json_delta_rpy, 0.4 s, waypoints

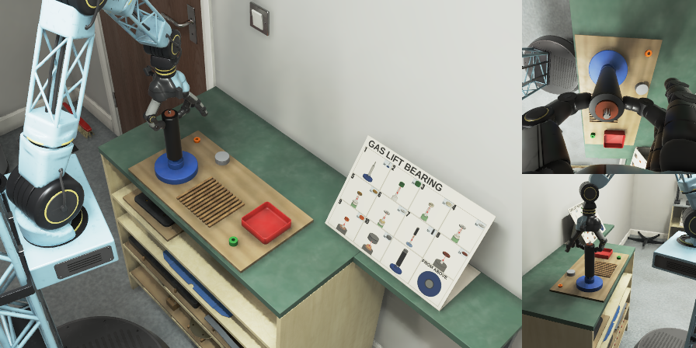R 479 300 1014, 0 0 -100, 96 27 0, 45, tips 0 -38 160, 30 101 174, 0 30 159, -30 101 174. Camera 26 -1191 2269, 33 64 -69, 89 -45 0

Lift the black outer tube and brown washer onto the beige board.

{"arm": {"position": {"x": 0.1, "y": 0.3, "z": 6.2}, "rotation": {"roll": -0.1, "pitch": 0.0, "yaw": 0.1}, "grip": 0.20, "thumb": {"thumb_x": 0.0, "thumb_y": 8.0, "thumb_z": -2.0}, "index": {"index_x": 0.0, "index_y": -1.6, "index_z": 0.9}, "middle": {"middle_x": 0.0, "middle_y": -13.0, "middle_z": -5.0}, "ring": {"ring_x": 0.0, "ring_y": -1.6, "ring_z": 0.9}}}
